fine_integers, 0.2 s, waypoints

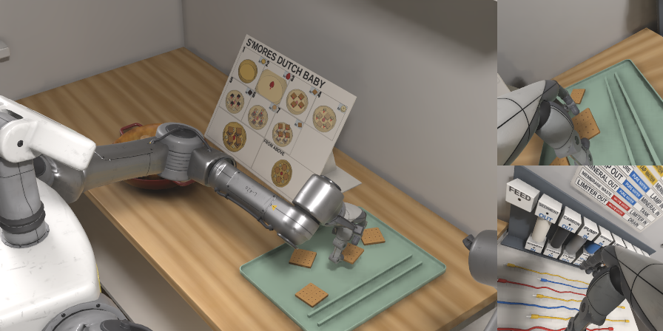R 714 -410 237, 0 0 -100, 97 -26 0, 104, tips 9 -10 133, 25 112 135, 7 113 135, -11 113 131. L 710 79 52, 0 0 -100, -90 -44 0, 28, tips 14 -19 123, 17 -80 123, 7 -47 72, -11 -45 64. Base. Camera -81 -942 1163, 39 72 -57, 87 -48 -1
71390,-41010,23668,-24870,-19116,18,10370,876,-995,13308,2490,11224,13492,653,11268,13534,-1138,11308,13134,71018,7909,5204,-26689,16542,13,2819,1445,-1938,12342,1704,-8037,12331,689,-4716,7201,-1078,-4524,6354,0,0,0

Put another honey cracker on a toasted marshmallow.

71353,-41008,23691,-24871,-19117,11,10370,877,-993,13308,2491,11222,13493,655,11266,13535,-1140,11305,13136,70695,9605,8517,-26693,16552,29,1358,1437,-2314,12282,1700,-7779,12280,687,-4717,7191,-1075,-4448,6425,4,1,3
